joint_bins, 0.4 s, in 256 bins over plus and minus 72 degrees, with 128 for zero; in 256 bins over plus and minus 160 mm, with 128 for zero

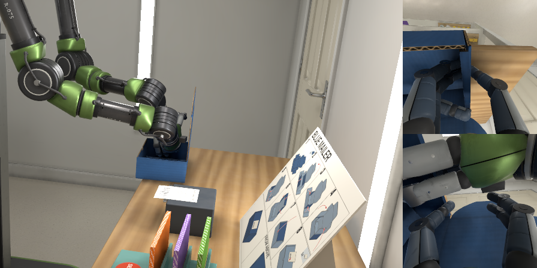R joints -14 14 65 50 -68 -87, 543 111 111, 8 100 -1, -2 1 100, 59, tips 0 -37 145, 12 39 147, -12 39 147. L joints -27 6 84 -47 -102 -66, 494 125 26, 17 12 -98, 1 99 12, 5, tips 0 2 145, 12 -22 144, -12 -19 146. Torso joints 697. Base. Camera 722 -1307 503, -7 96 -27, 99 10 9

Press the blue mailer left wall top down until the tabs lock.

129 126 138 126 122 133 191 128 127 128 128 128 128 128 128 128 128 128 128 128 128 128 0 128 128 128 128 128 128 128 128 128 128 128 128 128
